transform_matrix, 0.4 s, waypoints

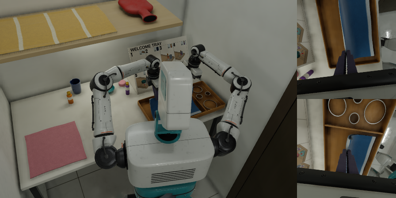R 549 -234 119, -5 13 -99, -96 -29 1, 4. L 495 -49 121, 5 -16 -99, -96 -29 0, 5. Base. Camera -515 192 1085, 71 -13 -69, -15 -99 3
right matrix: 0.284 -0.958 -0.046 0.549 -0.948 -0.288 0.133 -0.234 -0.140 0.006 -0.990 0.119; gripper: 0.004
left matrix: 0.289 -0.956 0.047 0.495 -0.942 -0.292 -0.163 -0.049 0.169 0.003 -0.986 0.121; gripper: 0.005
base: 0.000 0.000 0.000

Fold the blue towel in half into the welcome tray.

right matrix: 0.285 -0.957 -0.042 0.585 -0.948 -0.288 0.131 -0.224 -0.138 0.002 -0.990 0.068; gripper: 0.000
left matrix: 0.290 -0.956 0.051 0.530 -0.942 -0.294 -0.163 -0.038 0.170 -0.001 -0.985 0.070; gripper: 0.006
